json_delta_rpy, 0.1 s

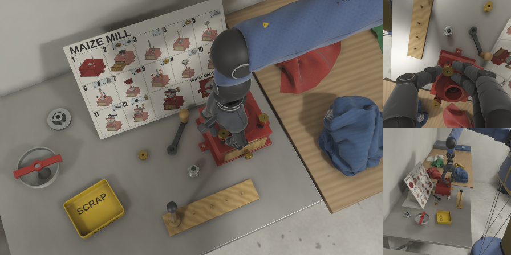R 598 -219 142, -1 1 -100, 99 12 -1, 20, tips 0 -22 176, 15 20 178, -15 21 178. Base. Camera 249 66 1213, 35 -19 -92, -50 -86 -1

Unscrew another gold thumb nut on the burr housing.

{"arm": {"grip": 0.01, "thumb": {"thumb_x": 0.0, "thumb_y": 4.9, "thumb_z": -1.9}, "index": {"index_x": 0.0, "index_y": -2.5, "index_z": -1.4}, "middle": {"middle_x": 0.0, "middle_y": -2.9, "middle_z": -0.8}}}
